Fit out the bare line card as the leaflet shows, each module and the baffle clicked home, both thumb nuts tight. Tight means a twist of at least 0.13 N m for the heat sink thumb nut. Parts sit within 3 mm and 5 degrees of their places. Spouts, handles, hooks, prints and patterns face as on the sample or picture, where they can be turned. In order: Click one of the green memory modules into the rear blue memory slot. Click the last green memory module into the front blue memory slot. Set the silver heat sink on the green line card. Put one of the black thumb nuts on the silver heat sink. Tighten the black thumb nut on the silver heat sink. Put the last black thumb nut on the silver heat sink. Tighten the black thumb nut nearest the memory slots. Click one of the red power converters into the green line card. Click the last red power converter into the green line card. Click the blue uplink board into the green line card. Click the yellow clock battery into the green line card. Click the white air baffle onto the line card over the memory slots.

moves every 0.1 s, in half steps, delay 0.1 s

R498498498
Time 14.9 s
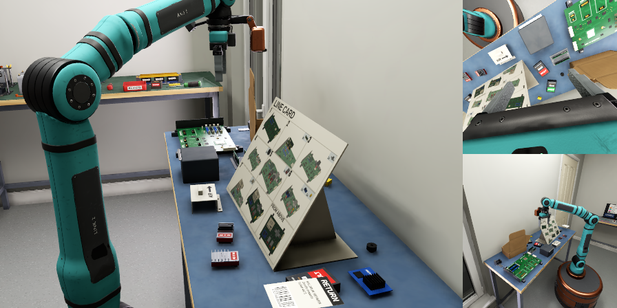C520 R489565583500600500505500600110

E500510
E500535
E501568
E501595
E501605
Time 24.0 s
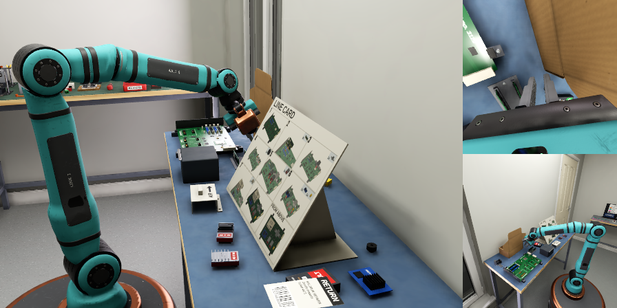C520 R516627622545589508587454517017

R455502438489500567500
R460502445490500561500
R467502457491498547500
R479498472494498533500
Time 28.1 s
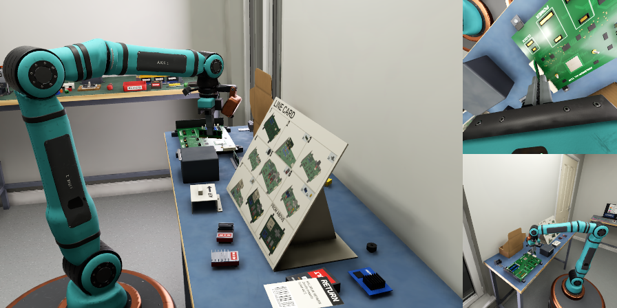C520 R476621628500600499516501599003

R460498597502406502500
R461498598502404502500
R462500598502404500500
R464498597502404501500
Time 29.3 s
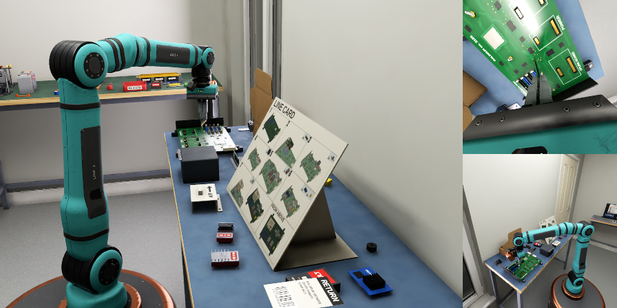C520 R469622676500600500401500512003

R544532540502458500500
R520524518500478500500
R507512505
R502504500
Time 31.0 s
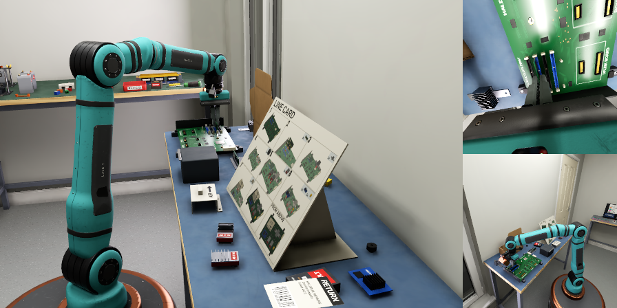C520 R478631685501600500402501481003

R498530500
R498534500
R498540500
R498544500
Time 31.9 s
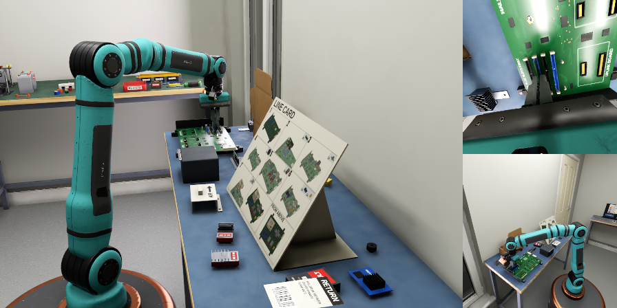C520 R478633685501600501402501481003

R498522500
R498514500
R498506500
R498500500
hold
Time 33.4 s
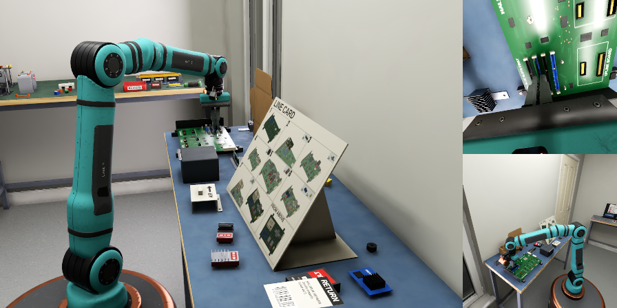C520 R478633685499600500402499481003

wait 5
R498480500
R498488500
R498492500
R498494500500500500510
hold
hold
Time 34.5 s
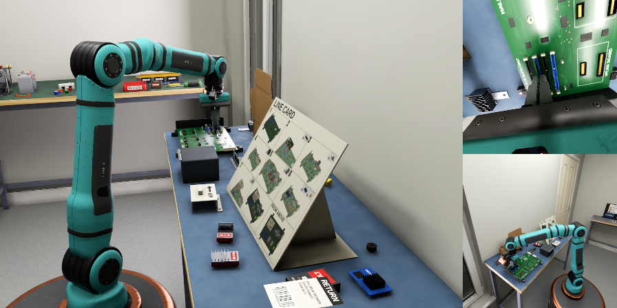C520 R478633685500600500402500481003

hold
R500498500
R498478498
R499454496
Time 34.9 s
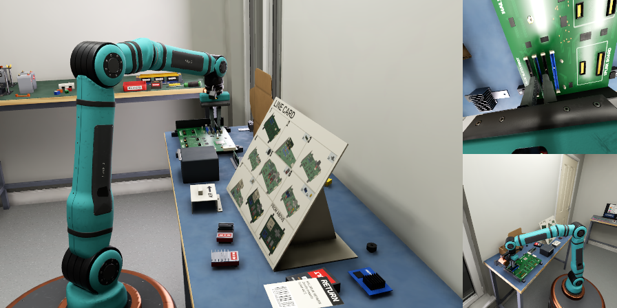C520 R478632685500600500402500481013

R502426480
R508408461
R516406430
R523410405500500498504
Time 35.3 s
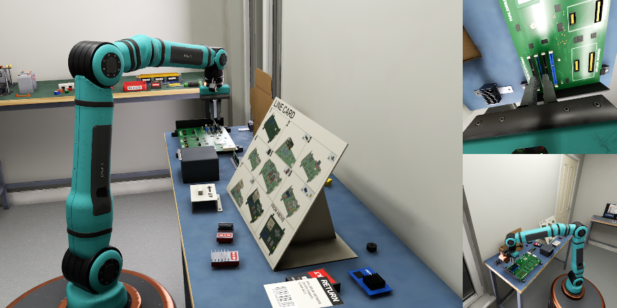C520 R479623683500600500402500481013

R527424383
R531436372
R530452365500500500500
R533464362
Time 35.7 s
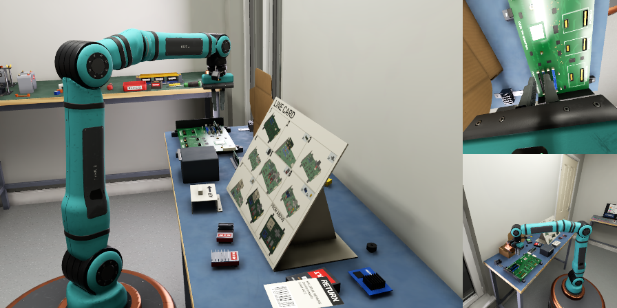C520 R483610666500600500402500481017

R531480359
R534496358
R534514360
R533530362
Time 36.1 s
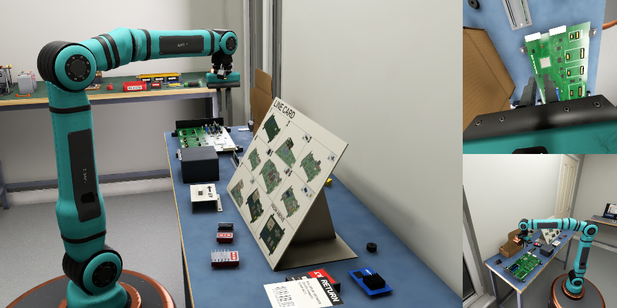C520 R489606644500600501402500481017

R532550368
R529564373
R527578385
R524582399
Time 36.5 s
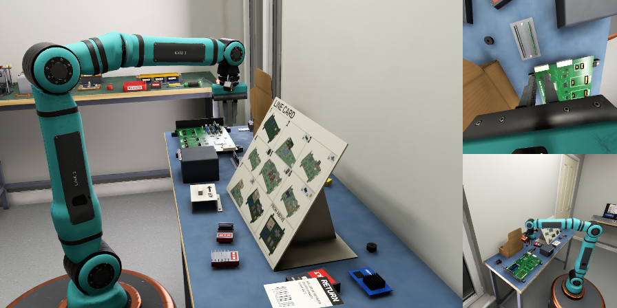C520 R494613623500600501402500481017

R517576426
R509564453
R503540476
hold
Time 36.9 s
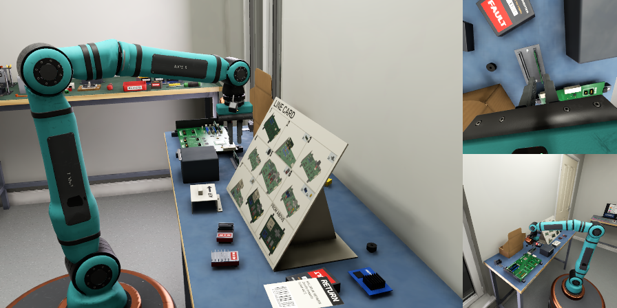C520 R498626609500600501402500481017

hold
hold
hold
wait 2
R500516500
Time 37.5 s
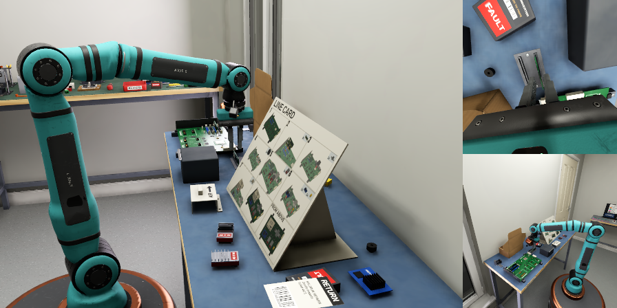C520 R498628608500600500402500481017

R500532500
R500546500
R498544500
R498534500
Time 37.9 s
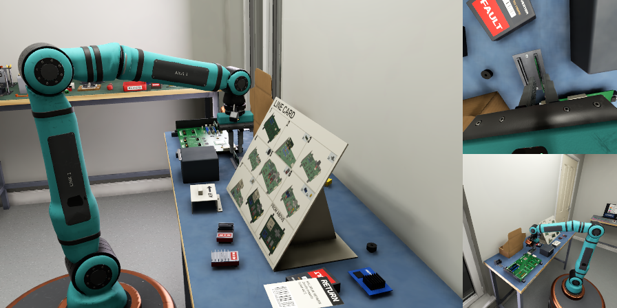C520 R498632608500600500402500481017

R498520500
R498508500
hold
hold
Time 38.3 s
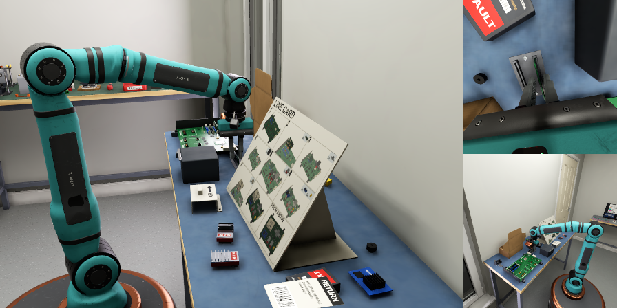C520 R498637608500600500402500481017

R498498498500500500483
hold
hold
hold
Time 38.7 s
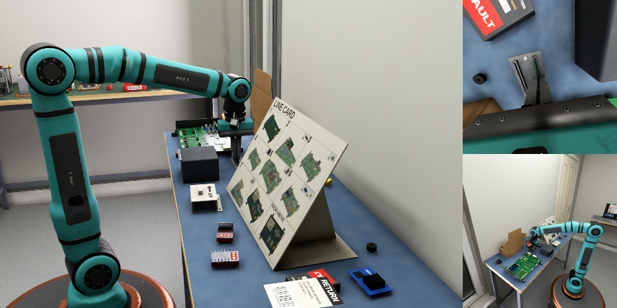C520 R498637608500600500402500481003

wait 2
R498482500
R498462502
R493434513
R487414526
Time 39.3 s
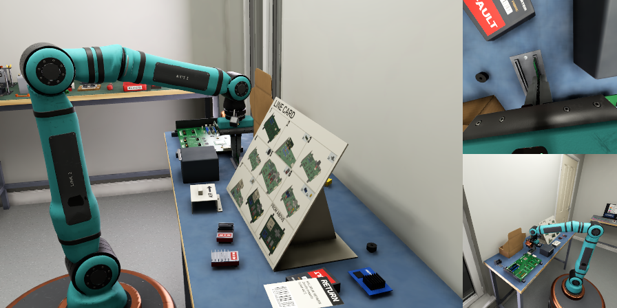C520 R498634608500600500402500481003

R478402549
R472400570
R464404589
R460410598
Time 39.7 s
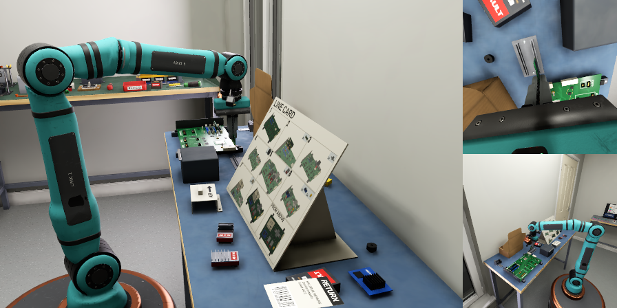C520 R495619616500600500402500481003

R459422606
R456434612
R454450619
R452466623
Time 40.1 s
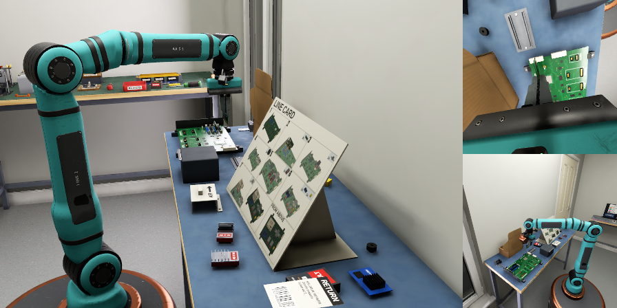C520 R489607634500600500402500481003

R451488627
R449506627
R451526625
R452542619
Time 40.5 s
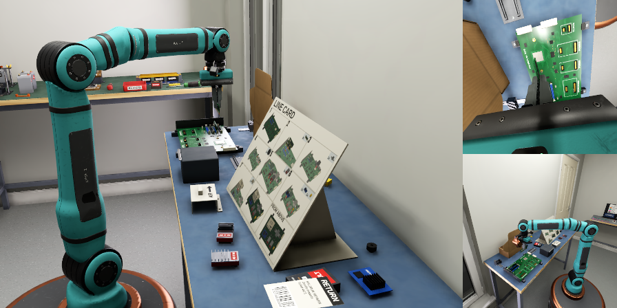C520 R481605654500600500402500481003

R455558614
R456570608
R461580596
R467582583
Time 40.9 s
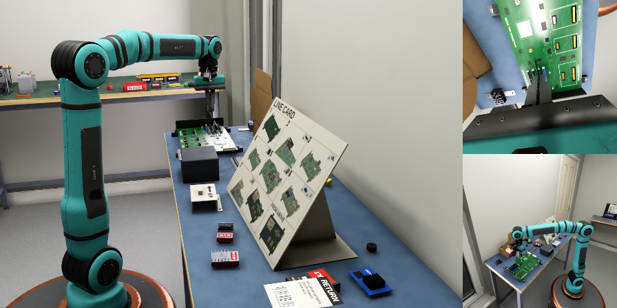C520 R474615673500600500402500481003

R476572559
R485558536
R491536515
hold
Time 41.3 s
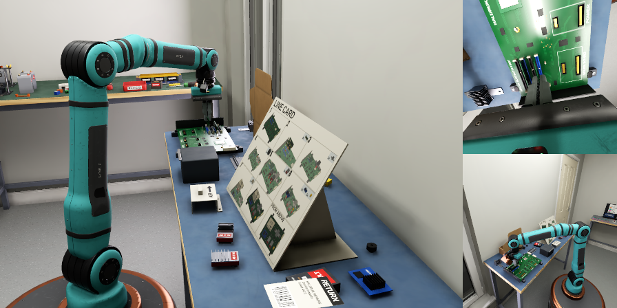C520 R470626683500600500402500481003

hold
hold
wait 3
R498500498
R498504498
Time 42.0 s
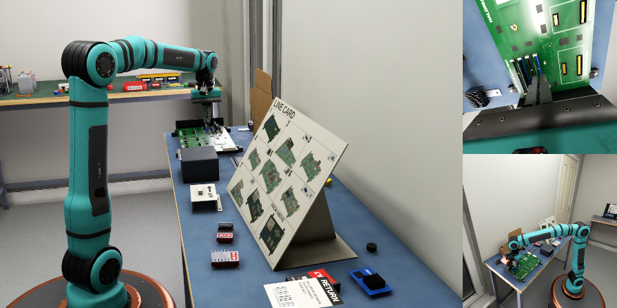C520 R470628683500600500402500481003

R498510498
R498512498
R498514500
R498514500
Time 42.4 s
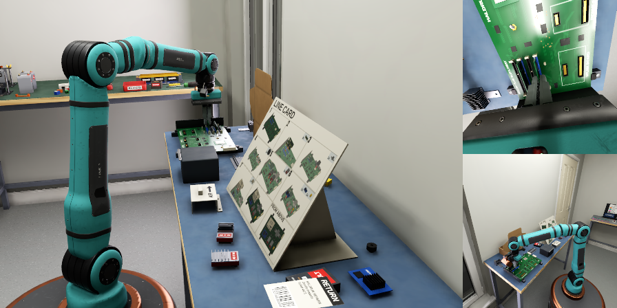C520 R470630683500600500402500481003

R498516498
R498520498
R498526498
R498530498
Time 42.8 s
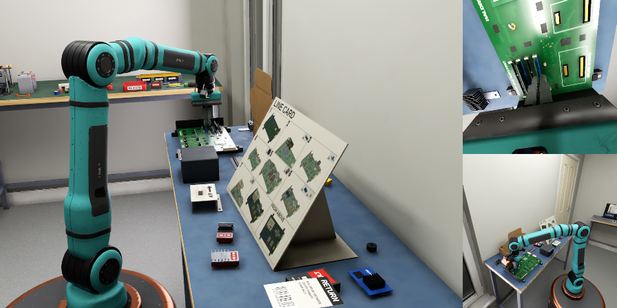C520 R470631683500600501402500481003

R498530498
R498534498
R498540498
R498544498
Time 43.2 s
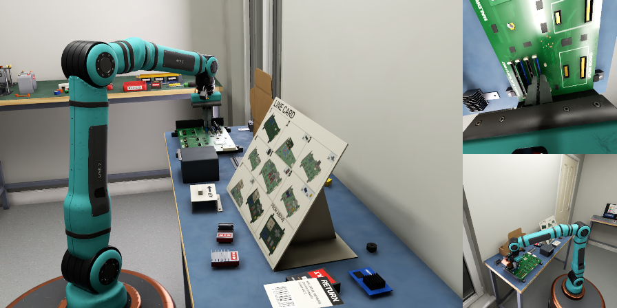C520 R470632683501600501402501481003

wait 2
R498532498
R498524498
R498516498
R498508498
R498502498
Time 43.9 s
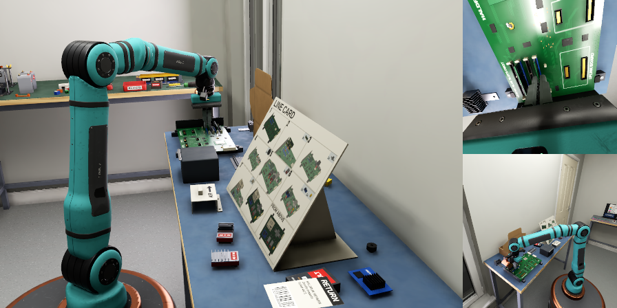C520 R470633683500600501402501481003

R498494498
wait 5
R498492498
R498490498
hold
hold
R498490498498500500510
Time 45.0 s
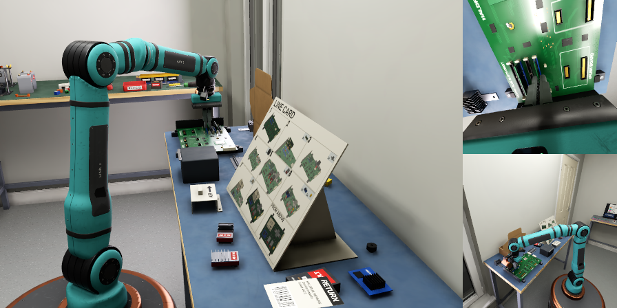C520 R470633683500600501402500481003

hold
hold
hold
R498488498
